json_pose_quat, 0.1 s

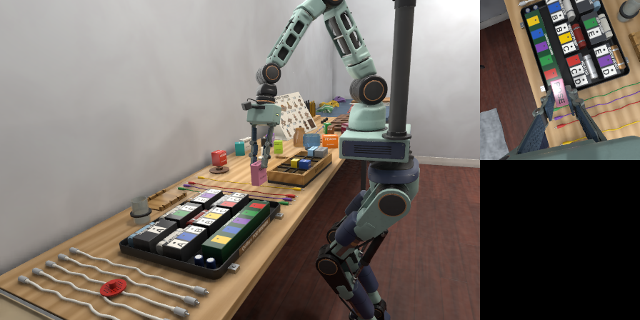R 309 388 936, 3 30 -95, 100 -9 1, 27. Base. Camera -118 1304 1235, 46 -84 -28, -89 -46 -7
{"arm": {"position": [0.309, 0.388, 0.936], "rotation": [0.100, -0.728, -0.668, -0.115], "gripper": 0.027}, "base": [0.000, 0.000, 0.000]}

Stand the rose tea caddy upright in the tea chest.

{"arm": {"gripper": 0.021}, "base": [0.000, -0.035, 0.000]}
